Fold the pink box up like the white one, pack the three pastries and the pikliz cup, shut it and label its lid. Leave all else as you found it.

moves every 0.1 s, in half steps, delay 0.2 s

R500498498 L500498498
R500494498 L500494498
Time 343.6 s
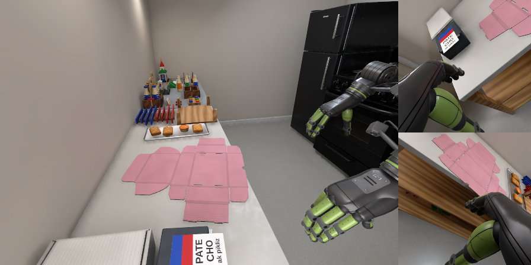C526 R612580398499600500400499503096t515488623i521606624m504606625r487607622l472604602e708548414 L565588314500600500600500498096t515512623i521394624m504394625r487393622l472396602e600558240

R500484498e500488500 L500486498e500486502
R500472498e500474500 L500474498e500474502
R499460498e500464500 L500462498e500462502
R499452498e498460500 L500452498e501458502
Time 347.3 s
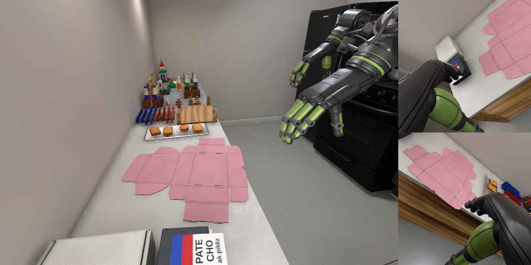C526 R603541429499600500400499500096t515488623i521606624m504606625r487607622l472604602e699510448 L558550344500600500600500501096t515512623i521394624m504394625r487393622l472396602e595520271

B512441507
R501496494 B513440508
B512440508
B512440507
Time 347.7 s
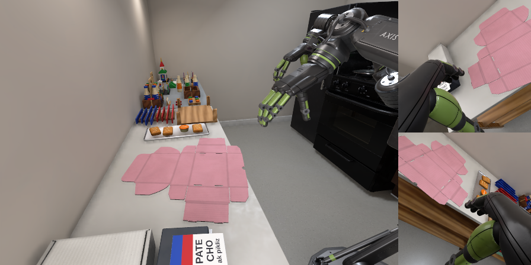C526 R595541453499600500400499498096t515488623i521606624m504606625r487607622l472604602e691510474 L552550367500600500600500503096t515512623i521394624m504394625r487393622l472396602e591520295

B512442507
B512445507
B511448507
B510451506
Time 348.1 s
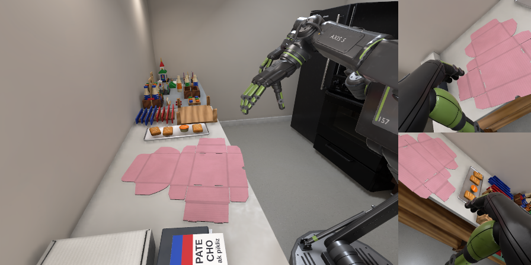C526 R587541477499600500400499496096t515488623i521606624m504606625r487607622l472604602e682510500 L546550391500600500600500505096t515512623i521394624m504394625r487393622l472396602e587520319

B509455505
B508459505
B507465504
B506470504
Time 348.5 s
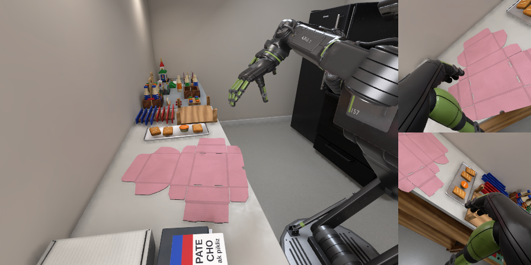C526 R579541497499600500400499494096t515488623i521606624m504606625r487607622l472604602e674510522 L540550410500600500600500507096t515512623i521394624m504394625r487393622l472396602e582520338

B505476503
B504482503
B502488501
B501494500
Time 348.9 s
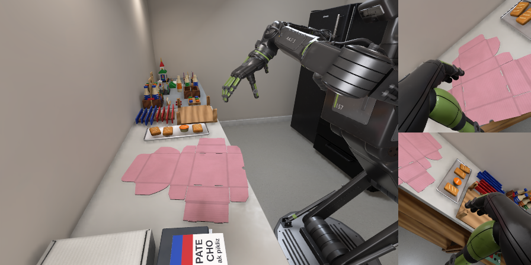C526 R575541509499600500400499493096t515488623i521606624m504606625r487607622l472604602e669510535 L536550422500600500600500508096t515512623i521394624m504394625r487393622l472396602e580520350

hold
hold
hold
hold
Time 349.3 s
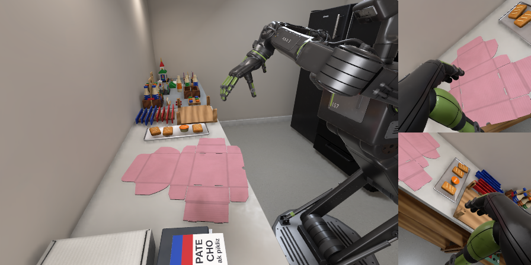C526 R574541512499600500400499493096t515488623i521606624m504606625r487607622l472604602e668510538 L536550425500600500600500508096t515512623i521394624m504394625r487393622l472396602e579520353

hold
hold
R500500498
R498502500496502501500
